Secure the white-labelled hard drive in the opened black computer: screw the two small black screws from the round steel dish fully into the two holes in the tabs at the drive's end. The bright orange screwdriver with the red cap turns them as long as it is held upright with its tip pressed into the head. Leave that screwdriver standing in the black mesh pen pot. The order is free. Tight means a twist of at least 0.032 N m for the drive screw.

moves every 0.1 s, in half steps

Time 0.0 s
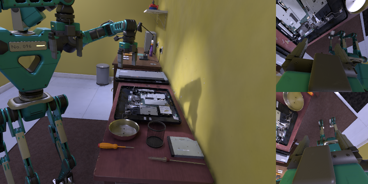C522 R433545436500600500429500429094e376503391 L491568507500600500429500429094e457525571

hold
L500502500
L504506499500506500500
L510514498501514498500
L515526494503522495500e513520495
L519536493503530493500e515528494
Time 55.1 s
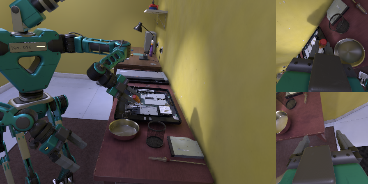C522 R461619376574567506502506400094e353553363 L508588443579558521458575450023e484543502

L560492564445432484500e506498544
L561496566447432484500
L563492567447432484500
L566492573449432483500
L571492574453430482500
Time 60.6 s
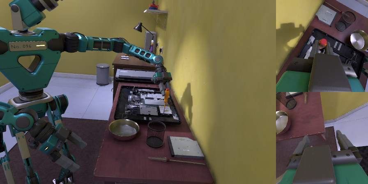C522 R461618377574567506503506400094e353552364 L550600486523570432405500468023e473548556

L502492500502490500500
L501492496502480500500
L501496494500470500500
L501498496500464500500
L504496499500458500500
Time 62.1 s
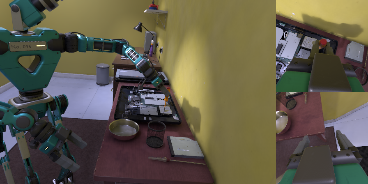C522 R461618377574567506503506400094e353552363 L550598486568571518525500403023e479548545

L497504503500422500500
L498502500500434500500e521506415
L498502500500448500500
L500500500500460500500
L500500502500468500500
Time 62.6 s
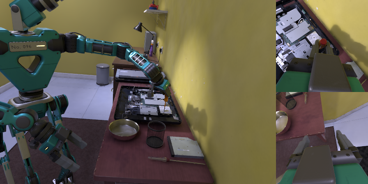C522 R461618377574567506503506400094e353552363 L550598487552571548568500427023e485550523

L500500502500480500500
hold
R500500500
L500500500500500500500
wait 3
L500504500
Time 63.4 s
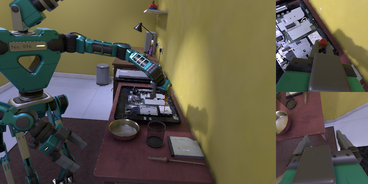C522 R461618376574567506503506400094e353552363 L550598487547571553575500434023e485551519

L499506502
L501506504
L503506503
L500510502500510500500
L500512500500520500500
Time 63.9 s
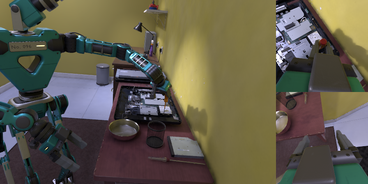C522 R461618376574567506503506400094e353552363 L550599487549571552573500432023e485551521

L500514500500528502500
L502514500500534502500
L500512500500544502500
L500512500500554502500
L502512500500566502500e478484581
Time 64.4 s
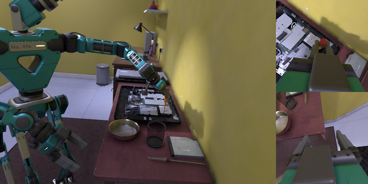C522 R461618377574567506503506400094e353552363 L550599487565570531543499410023e482550535

L504512499500576502500
L504510499501584504500
L503510497503588503500
L503508497502580501500
L503508497502568500500
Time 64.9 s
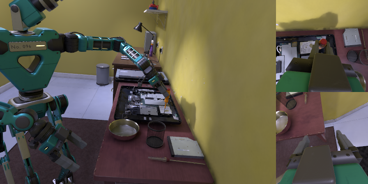C522 R460618377574567506503506400094e353552363 L551599486567571478469499405023e473546557

L501508498502560500500
L500502500504554499500
L496504501502552500500
L496504501502550500500
L494506501502548501500
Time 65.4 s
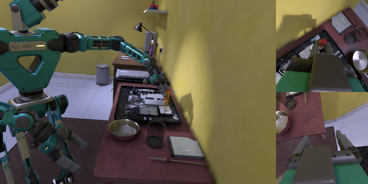C522 R461618377574567506503506400094e353552363 L551600485548570447426500433023e470545561

L494506501502546501500
L495508503502542501500
L495508503504534501500
L497508503504528501500
L497506503504522501500
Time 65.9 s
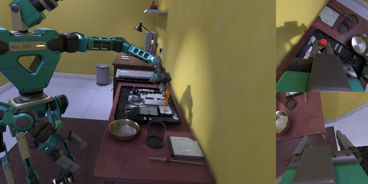C522 R461618376574567506503506400094e353552363 L550600485528569434408500461023e473547557

L497498503504512501500
L499492502504502501500
L500490502502490501500
L500494498500478502500
L501496498500468500500
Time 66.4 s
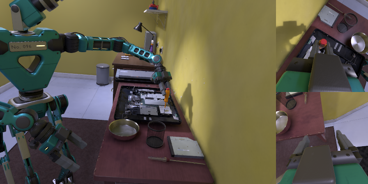C522 R461618376574567506503506400094e353552363 L550599485528571435408500460023e472547558

L504496499500462500500
L504494499500458500500
L506496499500452500500
L504496501500450500500
L505496503500448500500
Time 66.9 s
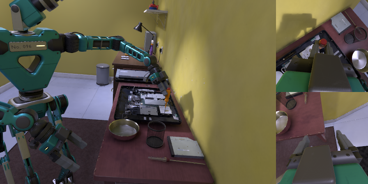C522 R461618376574567506503506400094e353552363 L551598485552571452432501427023e470545561

L505496503500448500500
L503498503498444500500
L499502504498434500500e523500468
L495502503500424500500
L495500503500416498500
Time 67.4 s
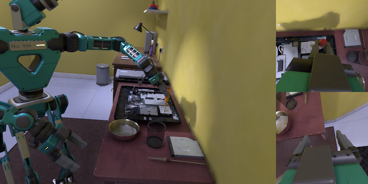C522 R461618376574567506503506400094e353552364 L551598486569571489485500401023e475546554

L495502505500410498500e546510407
L497502503500414500500
L498500500500424500500
L497502503500436500500
L499502502500448500500
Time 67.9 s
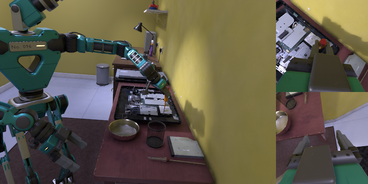C522 R461618377574567506503506400094e353552363 L550598487561571536552500414023e484549530

L500500500500460500500
L500500500500470500500
L500500502500482500500
L500500500500492500500
hold
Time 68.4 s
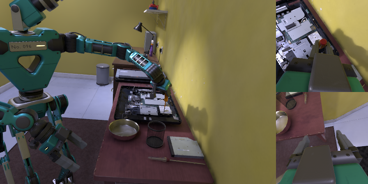C522 R461618376574567506503506400094e353552363 L550598487547571553575500434023e485550519

hold
hold
L500504502
L499506502
L500506502
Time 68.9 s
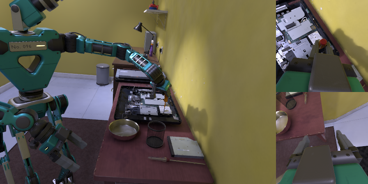C522 R461618377574567506503506400094e353552363 L550599487547571553575500434023e485551520

L502506501500502500500
L500510500500510500500
L500512500500520500500
L500512500500528500500
L502512500500534502500e494492545
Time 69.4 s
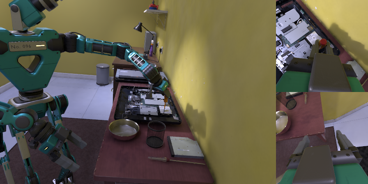C522 R460618376574567506503506400094e353552364 L550600487556570545563499422023e484551525

L502512500500544502500e489488560
L502512500500554502500
L502510500500566502500
L504510499500576502500
L506508499500584502500
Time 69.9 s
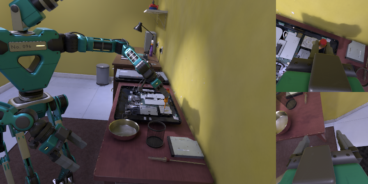C522 R460618377574567506503506400094e353552363 L550600487571570506508500400023e479548545

L505508497500588502500
L505506497502580501500
L503506497502568500500
L503506497502562500500
L501506498501556498500
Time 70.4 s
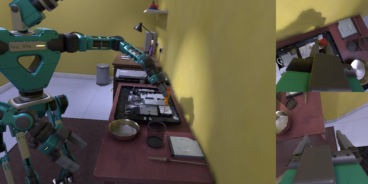C522 R461618377574567506503506400094e353552363 L551600486558571460443499418023e470545560

L500508498501550498500
L498508500501548498500
L498510500502548500500
L499510502502548500500
L499510502502542500500
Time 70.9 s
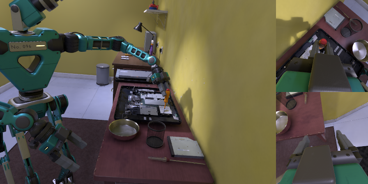C522 R461618376574567506503506400094e353552363 L550600486535570438413499450023e471546560

L499512502502534500500
L499510502502528500500
L499510502502522500500
L500510502504512499500
hold
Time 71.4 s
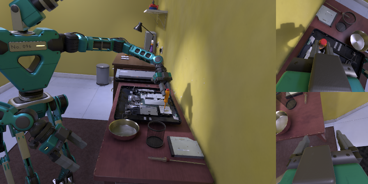C522 R461618376574567506503506400094e353552363 L550600486523570432405499468023e473547556

L500510502504502499500
hold
hold
L500504502
L500496502504498499500
L502494500502490500500
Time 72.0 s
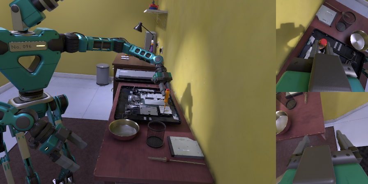C522 R461619376574567506503506400094e353552363 L550600485523570433405500468023e473547556

L504494499502480500500
L503496495500472500500
L503496497500464500500
L504496499500456500500
L506494501500452500500
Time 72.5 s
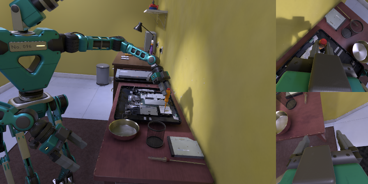C522 R461618377574567506503506400094e353552363 L551599485539571441416501445023e470546560

L506496501498450500500
L505496503498450500500
L503496505500450500500
L501498504500444502500e514496482
L499502504500434500500
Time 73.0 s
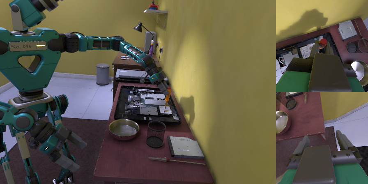C522 R461618376574567506503506400094e353552364 L552598486563571469456500410023e471545559

L497502505500428498500
L497502505500420498500e539506438
L495500505500410500500
L497498505500410500500
L495502503500420500500
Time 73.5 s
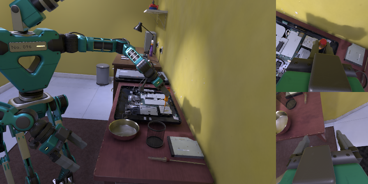C522 R461618376574567506503506400094e353553363 L551598487567571522531500405023e481547540

L497502503500434500500
L498502500500446500500
L498502500500458500500
L498500500500468500500
L500500500500480500500
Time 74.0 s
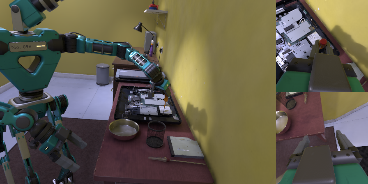C522 R461618376574567506503506400094e353553363 L550598487549571551572500431023e485549521

L500500500500492500500
hold
hold
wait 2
L502502500
L502506501
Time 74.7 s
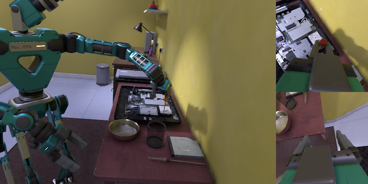C522 R461618377574567506503506400094e353553363 L550598487547571553575500434023e485550520

L502508501
L503506503
L502508501500510500500
L500510500500520500500e498494527
L500512500500528500500e497492538
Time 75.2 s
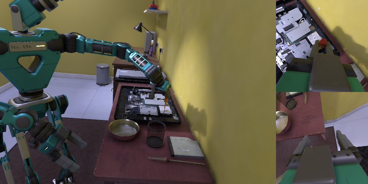C522 R461618377574567506503506400094e353552363 L550600488551570549570500428023e485549522

L502510500500534500500
L502512500500544502500
L501512498500554502500
L501510498500566502500
L503510497500576502500
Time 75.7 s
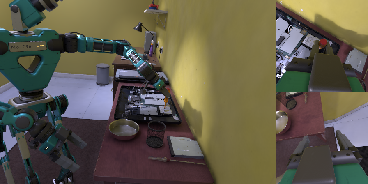C522 R461618377574567506503506400094e353553363 L551600487568570522531500405023e481548540

L505508497500584502500
L505508495500588502500
L503506495500580502500
L503506495502568500500
L501506496502560500500
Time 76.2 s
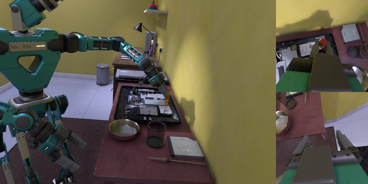C522 R461618377574567506503506400094e353553363 L551600486563571470458499409023e472546558

L500506498500556498500
L498506499500550498500
L498508499501548498500
L498510499502548500500
L496510501502548500500
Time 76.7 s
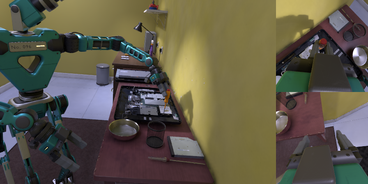C522 R461618377574567506503506400094e353552363 L551600485542571443420499439023e470546560

L496510501502542500500
L497512503502534500500e516500482
L499510502502528500500
L499510502504522499500
L499502502504514499500
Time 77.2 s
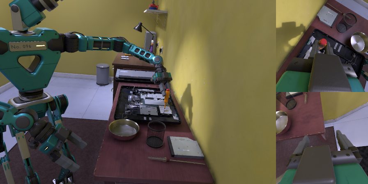C522 R461618376574567506503506400094e353552364 L550600485524570432406499466023e473546556

L500496502504502499500
L502494501502490500500
L502494500502478500500
L501496498500470500500
L502496500500464500500
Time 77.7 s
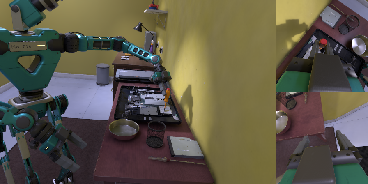C522 R461618377574567506503506400094e353552363 L551599485533571437411500454023e472545558

L504496499500458500500
L506494501500452500500
L506494501498450500500
L505496503498448500500
L503498503500448500500
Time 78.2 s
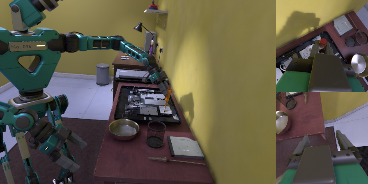C522 R461618377574567506503506400094e353552363 L552598485556571457439500420023e470545560

L503498503500444500500
L501500506500434500500
L497502507500424500500
L495502505500416500500
L495502505500410500500
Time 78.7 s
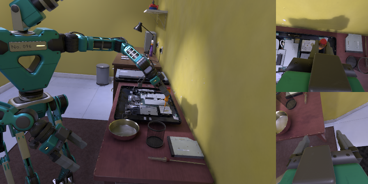C522 R461618376574567506503506400094e353552363 L551598486570571501501500400023e477546549

L495502505500414500500
L497502503500422500500
L497502503500434500500
L496504501500448500500e514502429
L499502502500462500500
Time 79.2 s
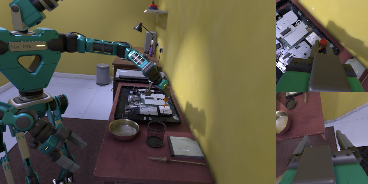C522 R461618376574567506503506400094e353552364 L550598487554571545564500423023e484549526

L500498500500470500500
L500500500500480500500
hold
hold
hold
hold
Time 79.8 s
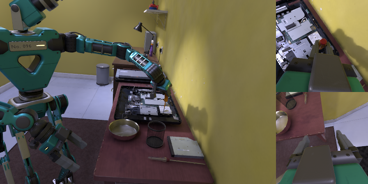C522 R461618376574567506503506400094e353552364 L550598487547571553575500434023e485550520

hold
Le500510500
Le498526500
Le496538499
Le494538499
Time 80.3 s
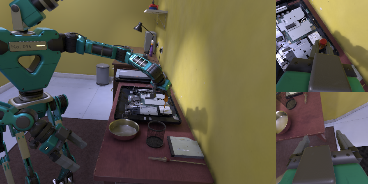C522 R461618376574567506503506400094e353552363 L550598487547571553575500434023e484555520

Le495536495
Le492540494
Le491540490
Le491538488
Le489540486
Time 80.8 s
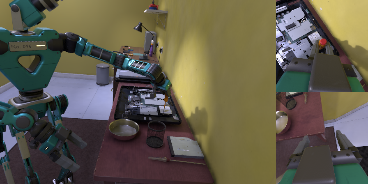C522 R461618376574567506503506400094e353552364 L550598487547571553575500434023e482565518

Le488538484
Le488536482
L500498500e485536479
Le484536475
Le483534473
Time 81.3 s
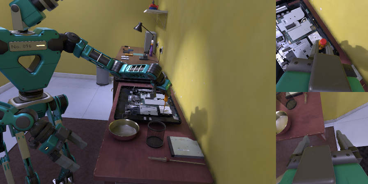C522 R461618376574567506503506400094e353552364 L550598487547571553575500434023e478576513

Le483532471
Le483530469
Le480530466
Le479526462
Le479522462
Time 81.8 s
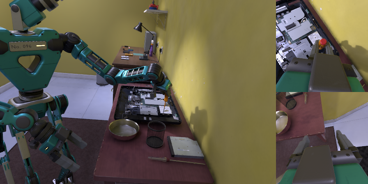C522 R461618376574567506503506400094e353552364 L550598487547571553575500434023e472584504

hold
hold
hold
L502504501
L505508505
L505508505
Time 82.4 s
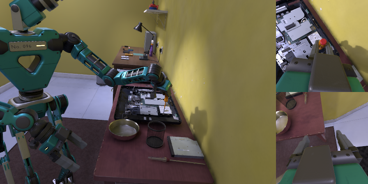C522 R461618376574567506503506400094e353552364 L551599488547571553575500434023e471586502

L503508503
L500508502500508500500
L502512500500518498500
L500512498502526500500
L501512496500532500500
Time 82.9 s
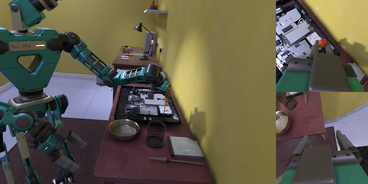C522 R460618376574567506503506400094e353552364 L551600488553570547566500425023e469589506

L501512496500540502500
L501512496500550502500
L501510496499560502500
L501510494500570502500
L500510492500580502500
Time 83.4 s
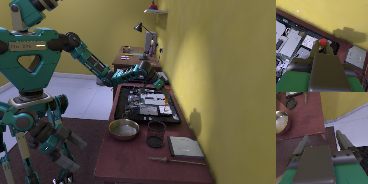C522 R461618377574567506503506400094e353552364 L551600487568570520529500404023e464594523

L498508492500586502500
L498508492502590501500
L498508492502592501500e492476572
L497510495503590503500e502470553
L495510497502584501500e512466532
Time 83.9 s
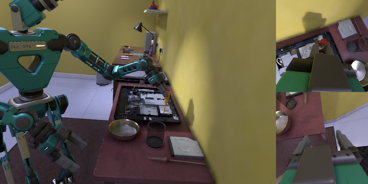C522 R461618377574567506503506400094e353552363 L551600485558570459442500419023e462590544

L494510499502572500500
L494510499502560501500
L496512499502548501500
L496512501504536501500
L496512501504528501500
